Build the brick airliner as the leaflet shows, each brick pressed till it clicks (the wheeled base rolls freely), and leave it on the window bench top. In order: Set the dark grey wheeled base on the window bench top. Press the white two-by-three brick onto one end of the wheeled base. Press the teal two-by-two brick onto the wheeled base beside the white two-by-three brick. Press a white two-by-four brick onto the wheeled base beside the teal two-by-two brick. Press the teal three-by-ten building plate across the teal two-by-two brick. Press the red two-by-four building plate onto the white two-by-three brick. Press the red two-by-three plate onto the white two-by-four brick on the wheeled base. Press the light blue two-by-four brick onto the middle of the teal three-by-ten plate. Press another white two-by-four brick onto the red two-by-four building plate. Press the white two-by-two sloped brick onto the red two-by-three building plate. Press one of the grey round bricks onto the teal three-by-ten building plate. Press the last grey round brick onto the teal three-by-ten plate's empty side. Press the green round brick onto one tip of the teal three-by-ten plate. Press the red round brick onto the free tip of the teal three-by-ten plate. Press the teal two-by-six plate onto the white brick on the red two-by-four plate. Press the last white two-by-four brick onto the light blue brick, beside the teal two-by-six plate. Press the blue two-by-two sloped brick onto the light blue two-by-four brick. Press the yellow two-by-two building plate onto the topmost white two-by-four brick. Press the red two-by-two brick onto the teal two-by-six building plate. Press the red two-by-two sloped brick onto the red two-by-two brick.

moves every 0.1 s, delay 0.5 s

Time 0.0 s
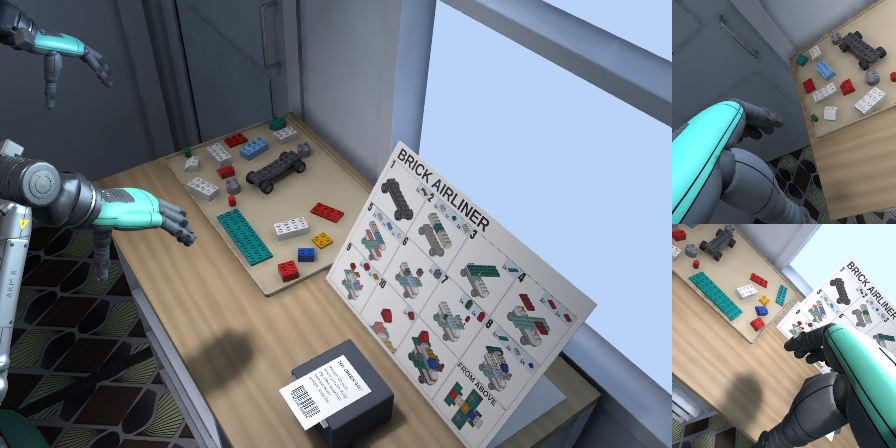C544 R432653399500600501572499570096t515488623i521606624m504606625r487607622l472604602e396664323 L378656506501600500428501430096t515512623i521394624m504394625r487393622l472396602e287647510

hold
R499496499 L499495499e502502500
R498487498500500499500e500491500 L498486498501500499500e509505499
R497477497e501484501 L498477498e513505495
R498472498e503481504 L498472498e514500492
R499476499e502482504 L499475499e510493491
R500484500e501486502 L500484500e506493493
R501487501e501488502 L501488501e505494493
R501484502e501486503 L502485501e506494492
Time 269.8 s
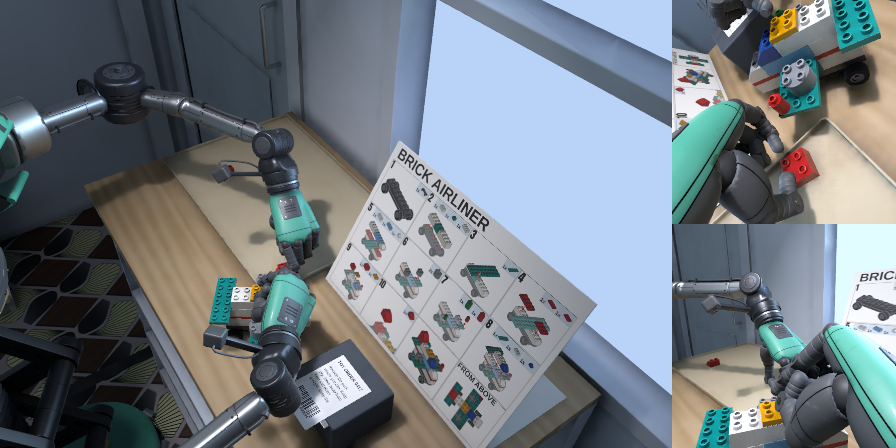C544 R470689415459553574550446567000t521544580i517548624m506544575r490540566l478539560e412691316 L478711448500600500463500593010t517471607i518435607m506457574r490460566l479461560e397660508

hold
hold
Lt500501500i499500501
Lt500498500i500502501
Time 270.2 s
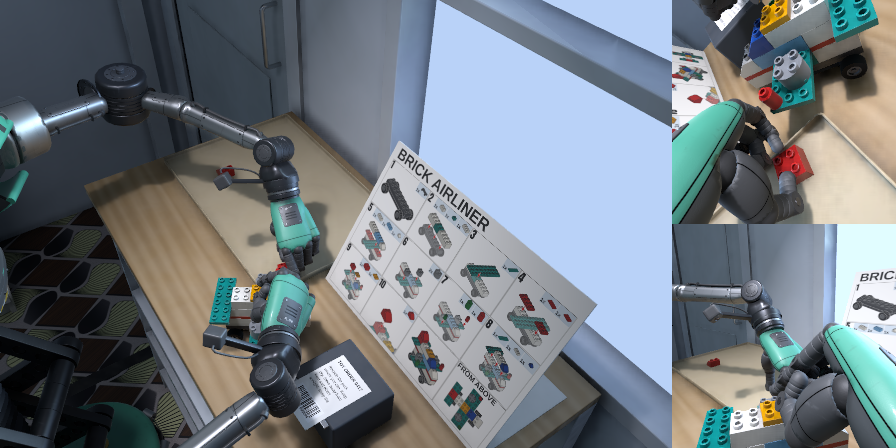C544 R470689415459553574551446567000t521544580i517548624m506544575r490540566l478539560e412691316 L478716447500600500463500593010t517471607i518435607m506457574r490460566l479461560e398660508

Lt500496500i500504501
hold
Lt500501500i500504501
Lt500499499i500501500
Lt501495498i501505498m500500498r500500498l500499498
Lt501491496i501507496m500500497r500500497l500500497
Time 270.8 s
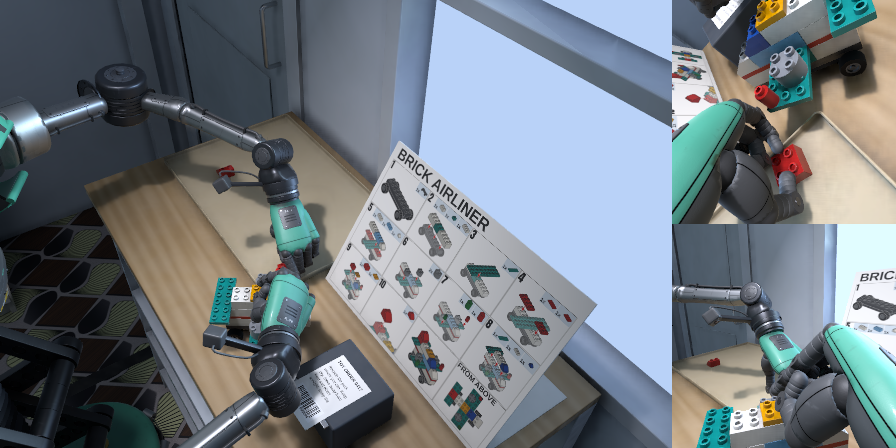C544 R470689415459553574550446567000t521544580i517548624m506544575r490540566l478539560e412691316 L478716447501600501463500593009t517471607i518436607m506457574r490460566l479461560e398660508

Lt501490495m500500497l501500497
L499502500t501490496i502509496m500500497r500500497l501500497
Lm500500497r500500497
Lm500500497l500500498
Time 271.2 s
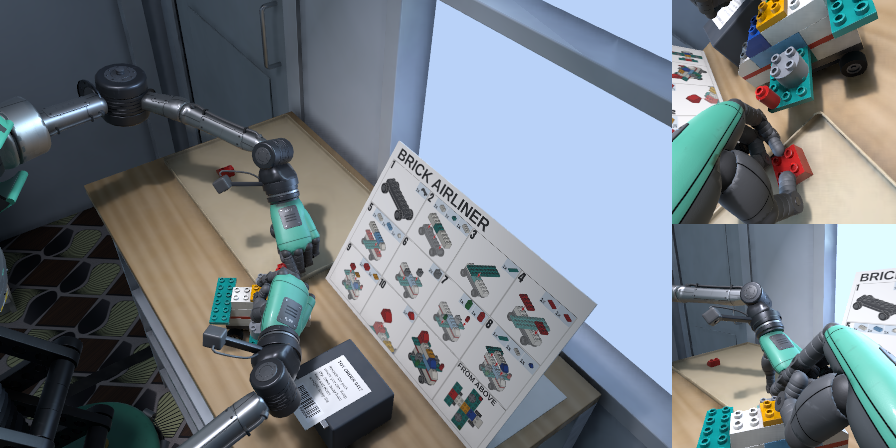C544 R470689415459553574550446567000t521544580i517548624m506544575r490540566l478539560e412691316 L478716447501600501463500593008t517471607i518438608m507457574r490460566l479461560e398660508

Lm500500497r500500497l500500498
hold
L499501500m500500497r500499497l500499498
L499499500
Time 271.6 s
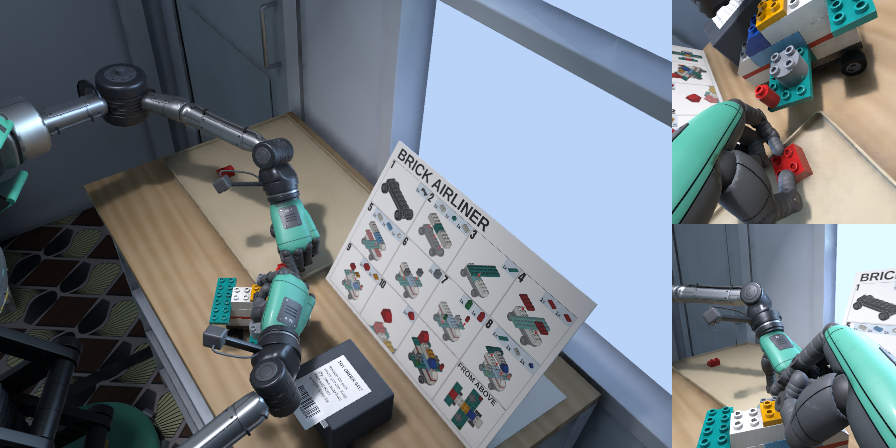C544 R470689415459553574550446567000t521544580i517548624m506544575r490540566l478539560e412691316 L478716447501600501463500593007t517470607i518438607m507457570r490460562l479461556e398660508

L499488500
L498474499t501490495m500499498r500499498l500499498
L497458496500502500500
L493449491500504501500t501493497i501507497r500499499e502481499
L485447481500507500500t501496498i500504498m500499499r500498499l500499499e503479498
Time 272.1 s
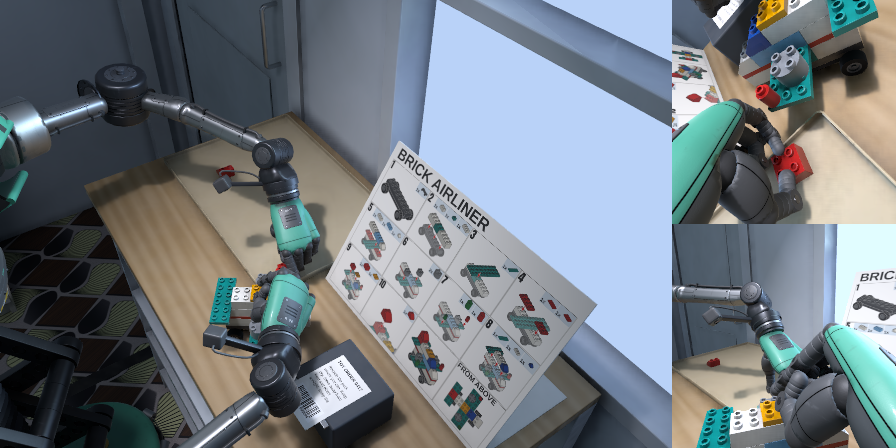C544 R470689415459553574550446567000t521544580i517548624m506544575r490540566l478539560e412691316 L479716447501600501463500593007t517469607i518438608m507457566r490460559l479460554e398660508

L477452471500510500500l500499500e503482497
L468467461500513500500t501495498i500505498e505489495
L462483454500516501500t501494497i501506497e507494493
L462495454500516501500t500493497i501507497e509497491
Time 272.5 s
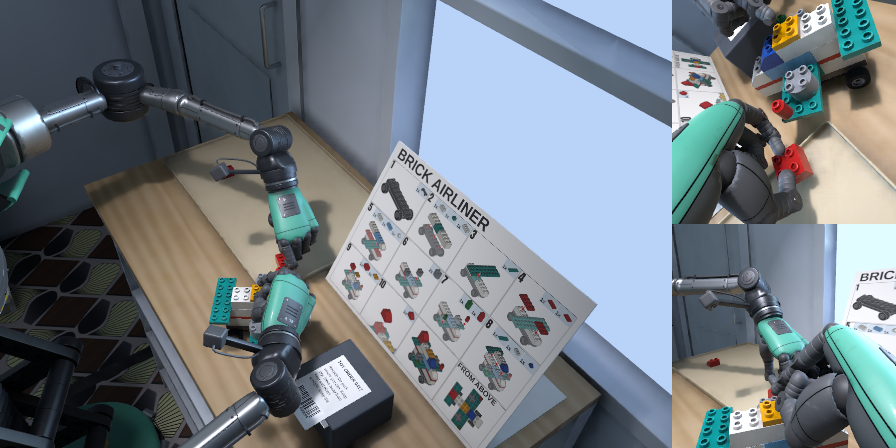C544 R470689415459553574550446567000t521544580i517548624m506544575r490540566l478539560e412691316 L478707447501600501464500593008t517469607i518438608m507456564r490459557l478459551e397657508

L466500458500515501500t501492496e509500491
L474505469499511500500t501491496i502508496e508503492
L483508479499507500500t500494497i501506497e505503495
L492506490499504500500t500495498i501505498
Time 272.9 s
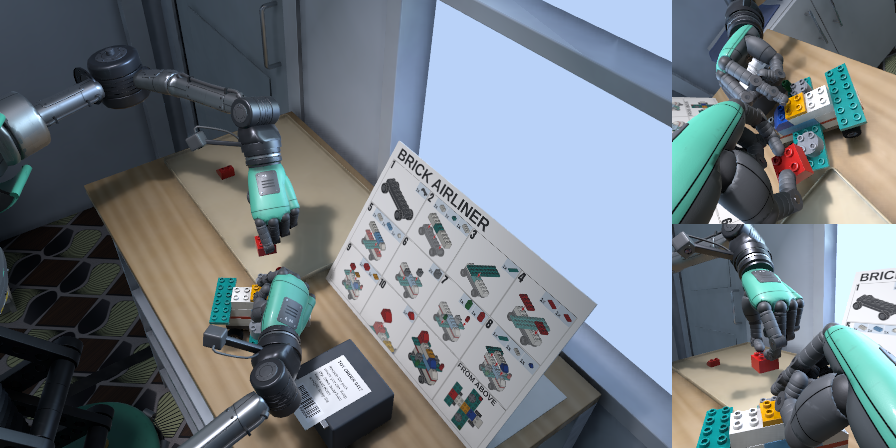C544 R470689415459553574550446567000t521544580i517548624m506544575r490540566l478539560e412691316 L467687433501600501480499598008t518469607i518438608m507455563r490457556l478458551e399650507

Lt500496498
hold
Lm500500501
L500501500r499500501
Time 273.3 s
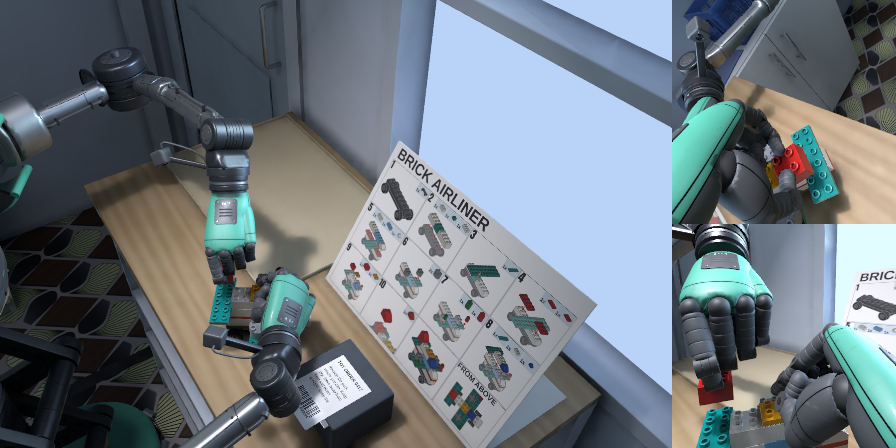C544 R470689415459553574550446567000t521544580i517548624m506544575r490540566l478539560e412691316 L454688417501600501499499600008t518469607i518438608m507455563r490457556l478458551e402650504

L501505500499502499500
R500500500 L502510501499503498500
L503512501499503498500
R500501500 L502511500
R500501500 L502508500
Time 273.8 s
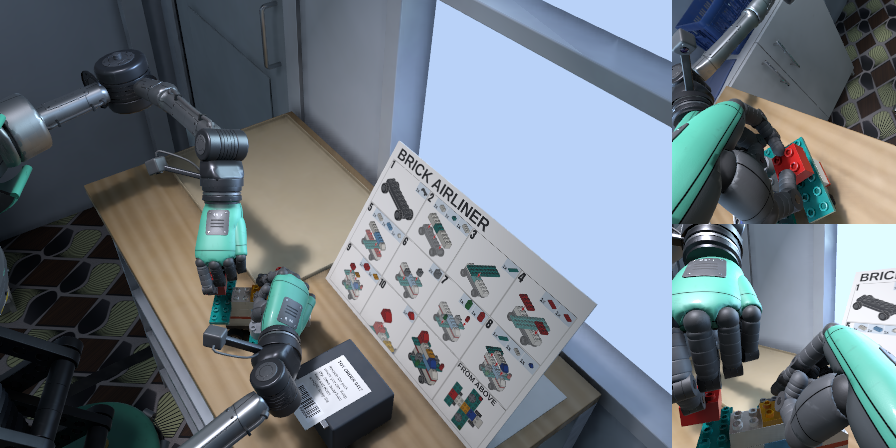C544 R470689415459553574550446567000t521544580i517548624m506544575r490540566l478539560e412691316 L453689416501600500501500600008t518469607i518438608m507455563r490457556l478458551e403650503

R500501500 L501504500
R500501500 L501501500
R500502500 L501501500
L500501500
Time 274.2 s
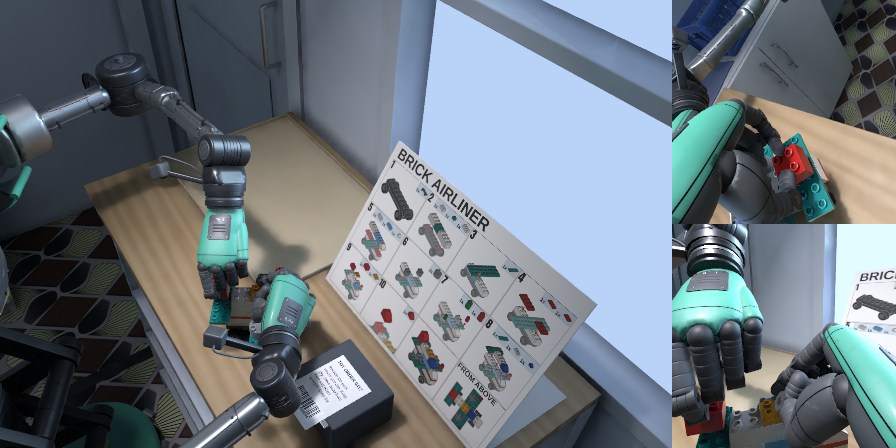C544 R471689415459553574550446567000t521544580i517548624m506544575r490540566l478539560e412691316 L454692416503600499504501600008t518469607i518438608m507455564r489457557l478458551e403652503

R499501500 L500502500
R499501500
R500502500 L499501499
R500502500 L499500500
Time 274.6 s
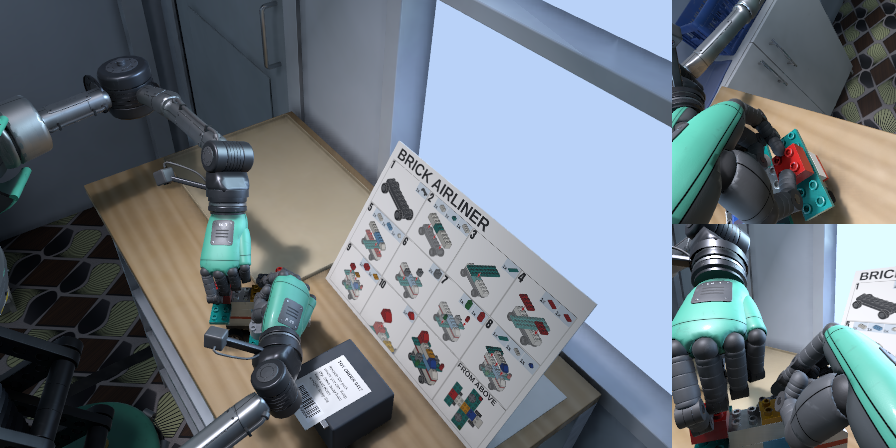C544 R471690415459553574550446567000t521544580i517548624m506544575r490540566l478539560e412692316 L455695416503600499505501600008t518469607i518438608m507455564r489457557l478458551e403654503

L499500501
R500501500 Li501505497
R500501500 L500501500
hold
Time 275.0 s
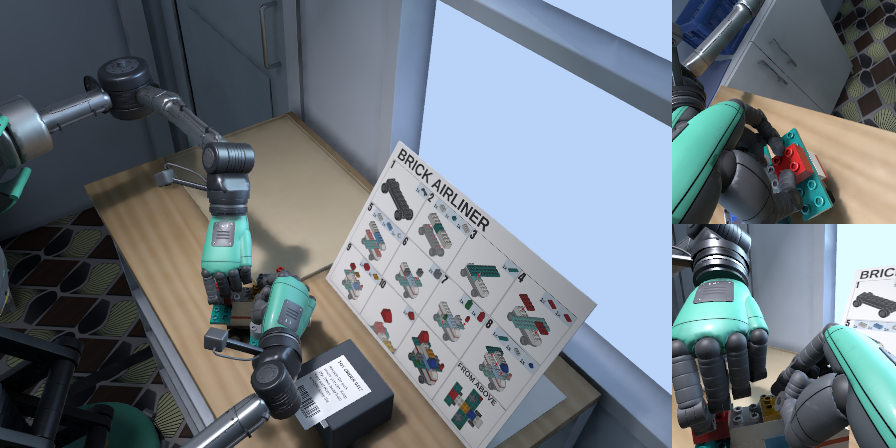C544 R470690415459553574550446567000t521544580i517548624m506544575r490540566l478539560e412692316 L455696416503600499505501600008t518469607i518438608m507455564r489457557l478458551e403654503

hold
Lt500495498i501506497
R500500500 Lt500494498i501507497m500500499r500500499
Lt500493497i501508496
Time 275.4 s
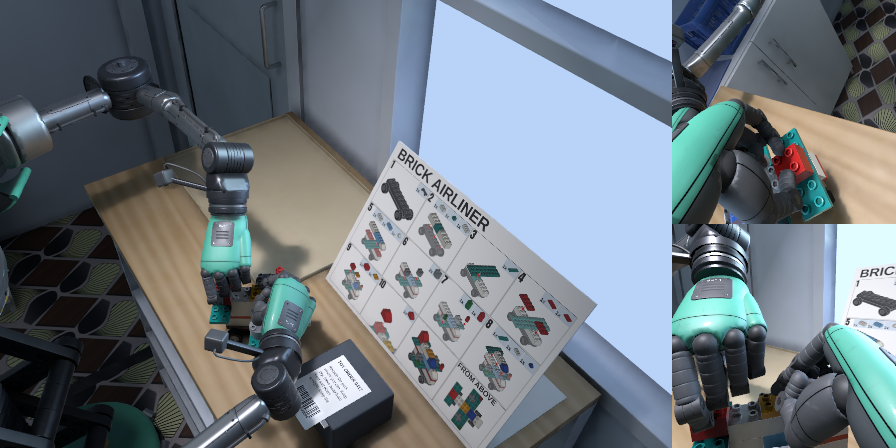C544 R471691415459553574550446567000t521544580i517548624m506544575r490540566l478539560e412692316 L454696416503600499505501600008t518469607i518438608m507455564r489457557l478458551e403654503

R500503500 Lt501492496i502509495
R499506500 L500502500t501491496i502510495
R499506500 L500505500
R500506500 L500508500t500490496
R501507501 L500511500
